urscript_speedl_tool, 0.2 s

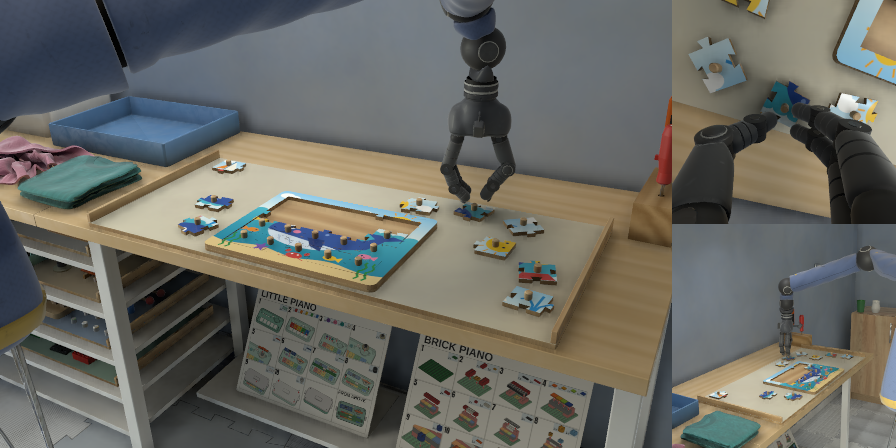R 244 514 1211, 0 100 0, -97 0 26, 17, tips 0 -20 177, 15 19 178, -15 19 178. Camera 570, -2 43 90, 100 4 0

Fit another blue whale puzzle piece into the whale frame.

speedl(in_tool([0.003, 0.000, 0.043, 0.00, 0.00, 0.00]), a=5)
rq_move(243)
set_thumb([0.000, 0.000, 0.000])
set_index([0.000, -0.008, 0.000])
set_middle([0.000, 0.000, 0.000])
